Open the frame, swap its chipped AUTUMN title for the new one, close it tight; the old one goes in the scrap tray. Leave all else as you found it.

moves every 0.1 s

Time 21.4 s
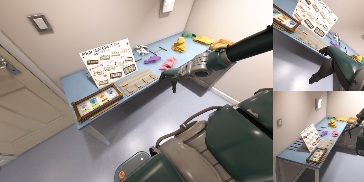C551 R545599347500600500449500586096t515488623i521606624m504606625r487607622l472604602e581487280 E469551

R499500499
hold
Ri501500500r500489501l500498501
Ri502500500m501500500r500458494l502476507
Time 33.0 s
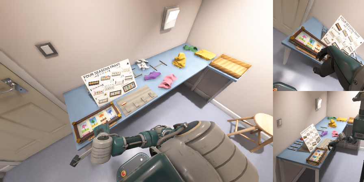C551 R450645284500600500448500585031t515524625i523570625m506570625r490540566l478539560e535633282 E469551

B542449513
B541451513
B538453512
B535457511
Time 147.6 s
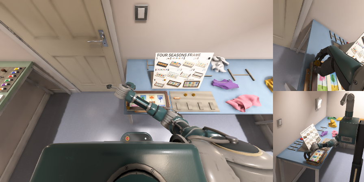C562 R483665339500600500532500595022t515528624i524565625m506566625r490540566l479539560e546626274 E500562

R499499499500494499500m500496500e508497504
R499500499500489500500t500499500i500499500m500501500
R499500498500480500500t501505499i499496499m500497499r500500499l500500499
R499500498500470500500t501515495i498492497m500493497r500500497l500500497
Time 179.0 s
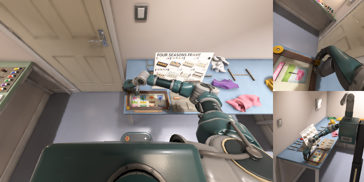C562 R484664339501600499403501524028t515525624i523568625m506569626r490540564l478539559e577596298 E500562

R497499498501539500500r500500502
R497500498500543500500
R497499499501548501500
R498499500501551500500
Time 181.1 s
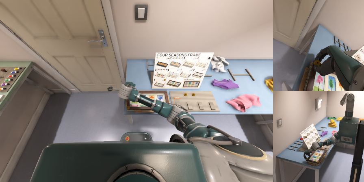C562 R483664339501600499508500600016t516532623i523562624m506564624r490540564l479539557e556622279 E500562

R500499498500452500500r500500497l501500498e547476515
R500499498500448500500t500521493m500489496r500500497l501501498
R500499498500448500500r500500497l500501498
R500500498499450501500i498490497r500500497l500500498
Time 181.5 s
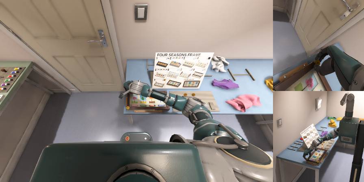C562 R483664339502600500446501584015t516533623i524563624m506564625r490540561l479540555e573610287 E500562

R500500498499454501500t500519493i498491497l500500498
R501500498499457500500t501517494i498492498m500489496r500501498l500501498
R501501498499460500500t501515495i499493498m500490496
R501501499499461500500t501513495i499494498m500491496r500501498l500501499
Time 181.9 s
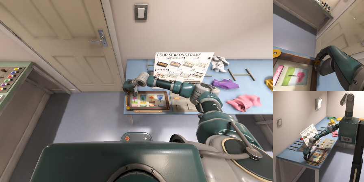C562 R483664339501600500403501525016t515533623i523563624m506564625r490541558l479541552e577595299 E500562

R501501499499460500500t500512496i499494499m500491497r499501499l500501499
R500501499499459500500
R500501499500456499500t501517494i499491498m499489496r499502499
R500502499500451499500t501518493i499491497e459495519
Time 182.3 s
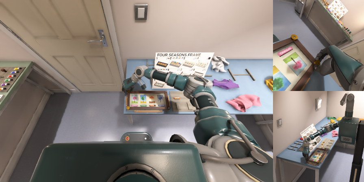C562 R483664339500600500407500464016t515532623i523562625m506564625r490542557l478542551e568592306 E500562

R500502499499448499500t501517494i499492497
R500502500499447499500t500516495i499494498m500491496
R500502500500447499500t500515495
R500502500500447498500t500517494i499493498m500491496
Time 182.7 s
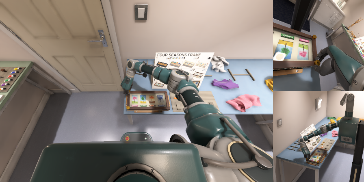C562 R483664340499600500460500409016t515532623i523562625m506563624r490543556l478542551e546589313 E500562

R499502499500447498500e444488506
R499501499500447498500t501519493i499492497m500490496
R499501499500453498500t501520493m500489496
R499501499500466498500t501521493
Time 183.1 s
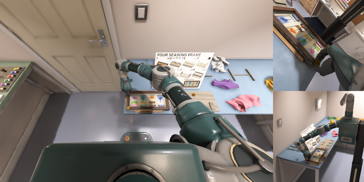C562 R483663340499600499533500406015t515532623i523562624m506563624r490543556l478542551e528585314 E500562

R500501499501479499500
R500501498501490499500t500521492i499492498
Rt500520493
hold
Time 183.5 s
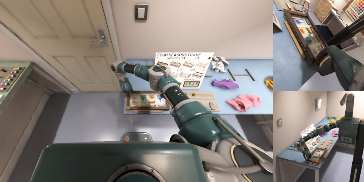C562 R483663340500600500551500414015t515532623i523562624m506563624r490543556l478542551e525584314 E500562

Rt500518494i499493498m500490497
R500499499500500500500t499517494i499494498m500491497
hold
hold
hold
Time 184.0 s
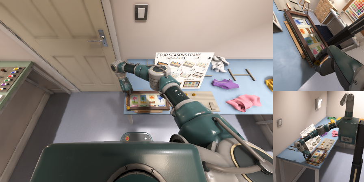C562 R483663340500600499551499414016t515532623i523562625m506563625r490543556l478542551e525584314 E500562

R500501498501502499500t500511497i499496499m500494498
R500502498501505499500t500503500i500499500m500498500
R500502498500514500500t500499500i500501500m500501500
R500502499500525500500t500499500i500502500m500502500
